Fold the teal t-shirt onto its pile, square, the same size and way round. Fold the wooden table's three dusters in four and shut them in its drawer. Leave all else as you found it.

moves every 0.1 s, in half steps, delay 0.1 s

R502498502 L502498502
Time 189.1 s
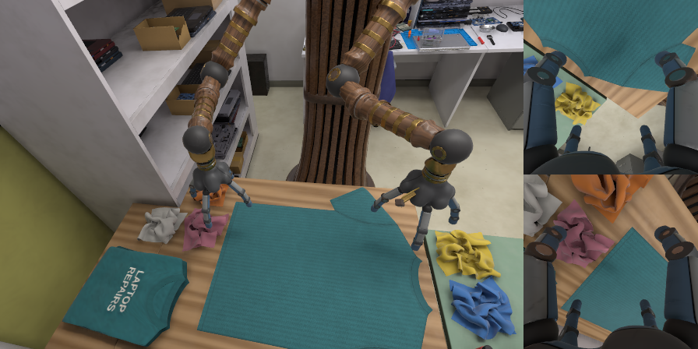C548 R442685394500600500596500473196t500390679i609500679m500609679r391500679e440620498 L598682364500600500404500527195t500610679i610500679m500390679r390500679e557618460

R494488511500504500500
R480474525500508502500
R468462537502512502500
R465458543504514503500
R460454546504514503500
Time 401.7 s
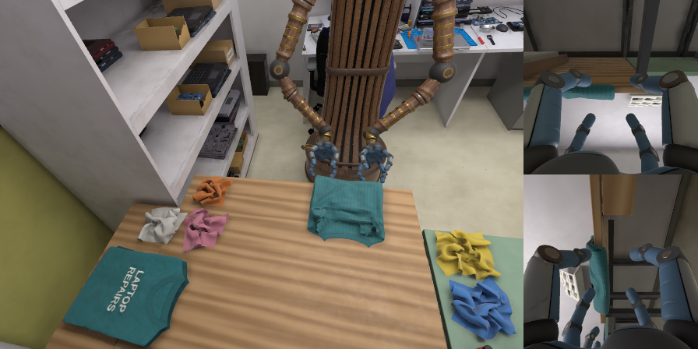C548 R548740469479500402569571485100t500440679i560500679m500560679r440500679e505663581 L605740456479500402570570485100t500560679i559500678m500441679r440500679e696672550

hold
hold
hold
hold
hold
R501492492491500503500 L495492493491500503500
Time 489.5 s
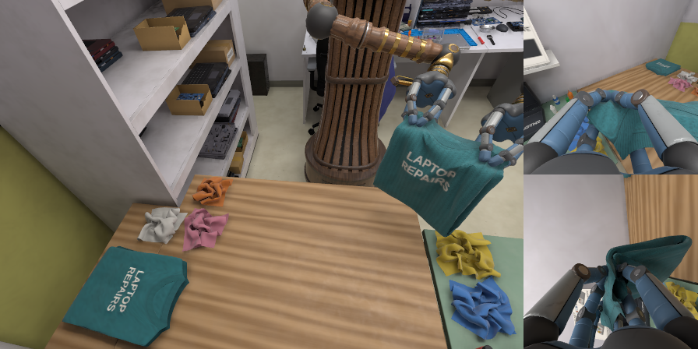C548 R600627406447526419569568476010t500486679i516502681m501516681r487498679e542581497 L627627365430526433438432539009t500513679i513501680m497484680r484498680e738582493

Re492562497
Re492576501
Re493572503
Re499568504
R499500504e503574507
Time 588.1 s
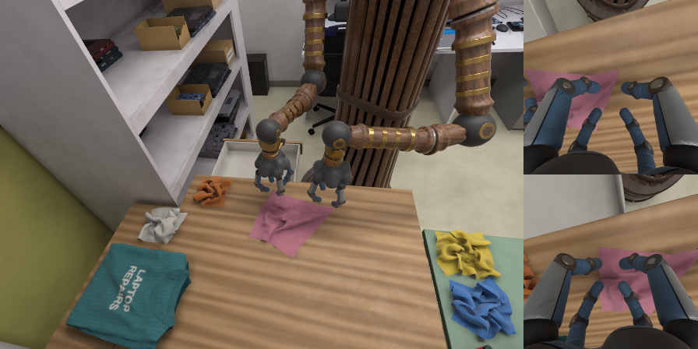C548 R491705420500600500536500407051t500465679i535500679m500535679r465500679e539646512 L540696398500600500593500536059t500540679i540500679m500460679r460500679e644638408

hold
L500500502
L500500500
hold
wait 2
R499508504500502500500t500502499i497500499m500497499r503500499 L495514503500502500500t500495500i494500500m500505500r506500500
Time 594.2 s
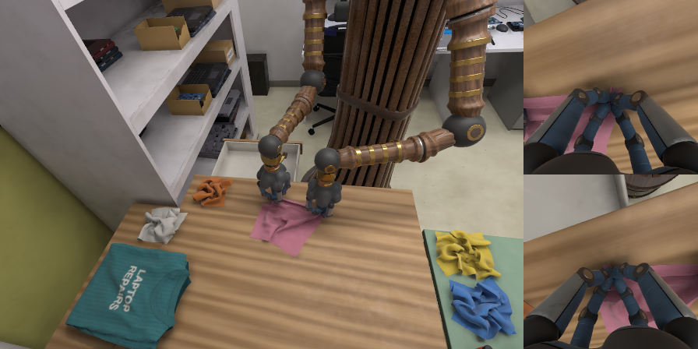C548 R490721420500600500530500405006t500493679i513502676m501518677r491503678e539646512 L536722399500600501596500528006t500510678i515499678m500484676r486497679e639640410

hold
R499508506r520497486
hold
R499506506 L502506502
hold
L502504502
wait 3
R499508506
hold
hold
R499506506
hold
L502506502
hold
hold
R500492502498502500500 L500490498498500500500
R500474498496502501500 L501474494494500501500
R501460496495502503500 L502460490493500503500
R501454494493502503500 L502454490493500503500
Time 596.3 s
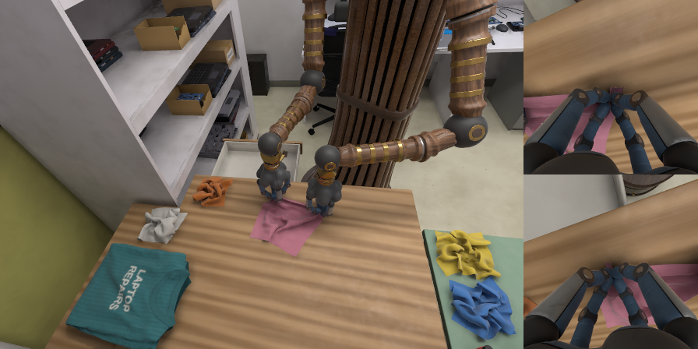C548 R490718419499600498529498404006t500493679i513502676m501518677r491503678e539647513 L536718397499600498596501528006t500510678i515499678m500485676r486497679e639639409

R503450494491502503500 L504450490491500503500
R505448495491502505500 L504448490489502504500
R505446495489502506500 L506446491489502506500
R507444493489502506500 L508444491487502506500
R511442492489502506500 L510440489487502504500
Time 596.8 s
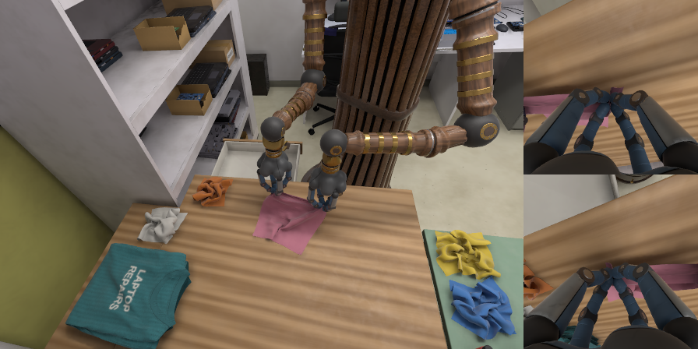C548 R491704416494599489527491404006t500493679i513502676m501518677r491503678e540648517 L536704394494599489596509527006t500510678i515499678m500485676r486497679e644636406

R511442492487502506500 L510440489487502504500
R511440492487502506500 L512440488487502506500
R511438492487502506500 L512438488487502506500
R511438494487500506500 L510436489487502506500
R509440493487502506500 L508438489487502506500
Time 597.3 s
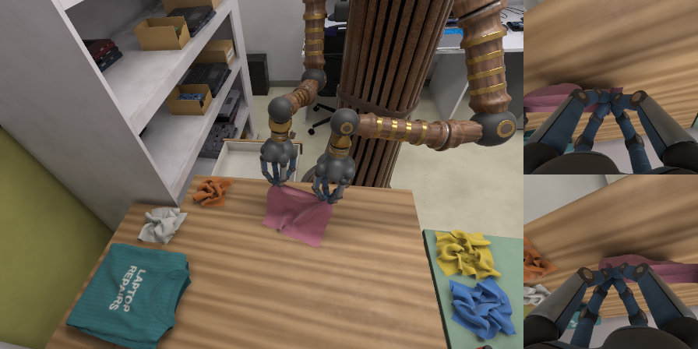C548 R494687413488597477526481405006t500493679i513502676m501518677r491503678e541649521 L539687389488597477596517523006t500510678i515499678m500485676r486497679e650632402

R509440493489502506500 L508440489487502506500
R509440491489502506500 L508440489487502506500
R508440491489502506500 L508440489489502504500
R507442493489502506500 L508442491489502504500
R507444495489502506500e511496492 L505446493489502506500
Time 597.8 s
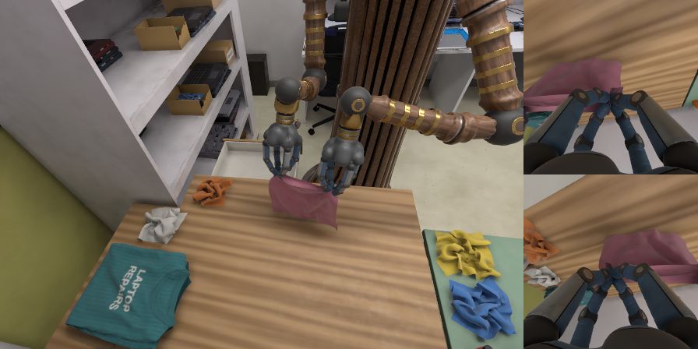C548 R497670410482593467526472408006t500493679i513502676m501518677r491503678e542649522 L541670385482593467595525518006t500510678i515499678m500485676r486497679e654628398

R507448495489502506500 L505448493489500504500
R507452495491502505500 L506450491489500504500
R503454496491502505500 L503454492491502505500
R503458496491502505500 L505458495491502505500
R505464497493502503500 L505464497491502503500
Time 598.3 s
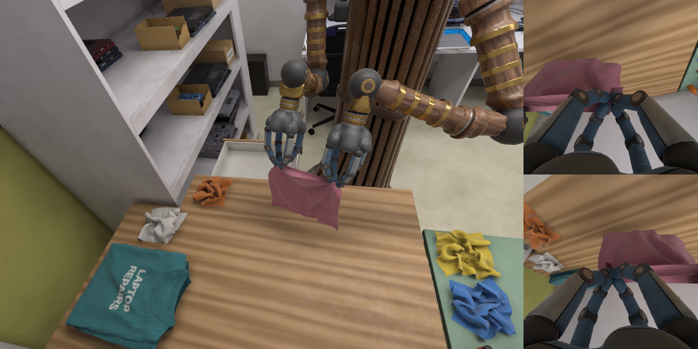C548 R498656407477588459526465410006t500493679i513502676m501518677r491503678e544649520 L542656382476588459594532514006t500510678i515499678m501485676r486497679e656624394

R504480499 L502478498
R500492502498500502500
hold
hold
hold
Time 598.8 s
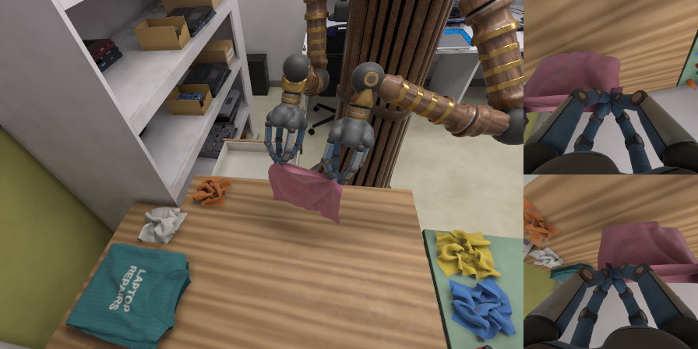C548 R498652407475587457526463411006t500493679i513502676m501518677r491503678e544649520 L542652381475587457594533513006t500510678i515499678m501485676r486497679e656623393

L502498502
hold
hold
hold
hold
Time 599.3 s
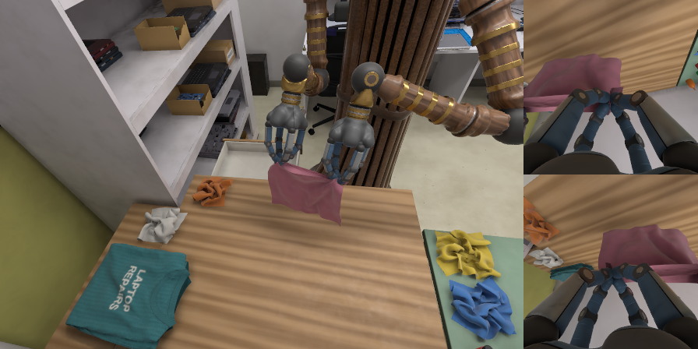C548 R498652406475587457526463411006t500493679i513502676m501518677r491503678e544649520 L542652381475587457594533513006t500510678i515499678m501485676r486497679e656623393

hold
hold
hold
hold
hold
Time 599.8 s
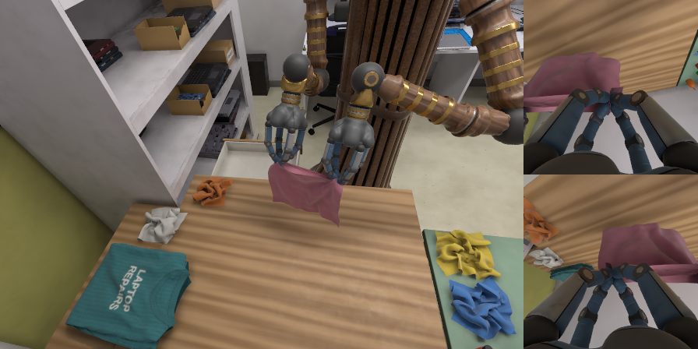C548 R498652407475587457526463411006t500493679i513502676m501518677r491503678e544649520 L542652381475587457594533513006t500510678i515499678m501485676r486497679e656623393

hold
hold
hold
hold
hold
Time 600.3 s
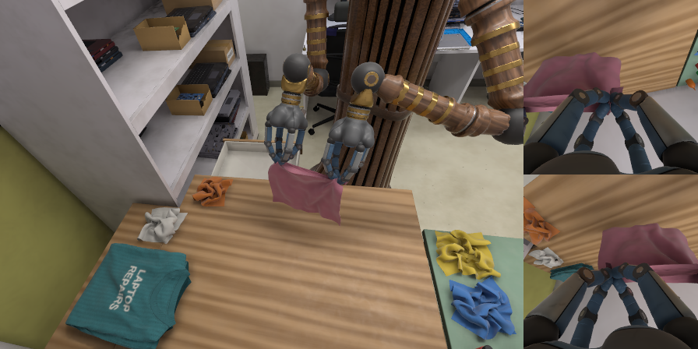C548 R498652407475587457526463411006t500493679i513502676m501518677r491503678e544649520 L542652381475587457594533513006t500510678i515499678m501485676r486497679e656623393

hold
hold
hold
hold
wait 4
R504512511502500500500 L504512511
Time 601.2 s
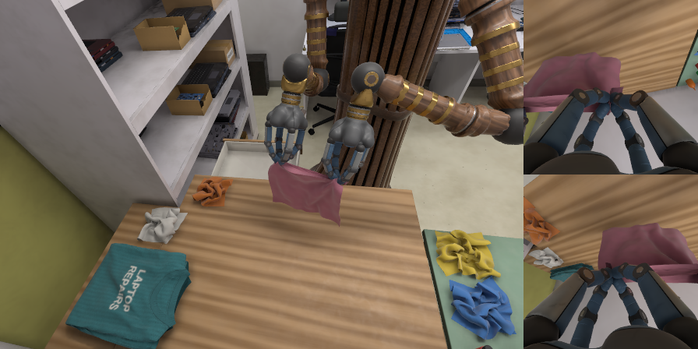C548 R498652407475587457526463411006t500493679i513502676m501518677r491503678e544649520 L542652381475587457594533513006t500510678i515499678m501485676r486497679e656623393

R509526520504500499500 L509526520502500500500
R513532522 L513532522504500499500
R511534520502500498500 L511532520505498497500
R509536518505500497500 L507534517
R508538515505498497500 L508538513504500499500
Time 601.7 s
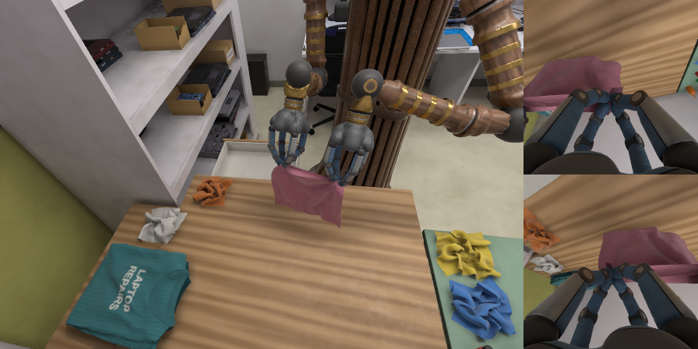C548 R501660411476588459526465410006t500493679i513502676m501518677r491503678e543650526 L545660386477588459594532515006t500510678i515499678m500485676r486497679e659624395

R506536513505498497500 L509538509507500497500
R504538511505500497500 L505536509505500497500
R501536506505500497500 L503536509505500497500e502508512
R499534504507500497500 L501536504507500497500
R498534502507500497500 L498534500507500497500
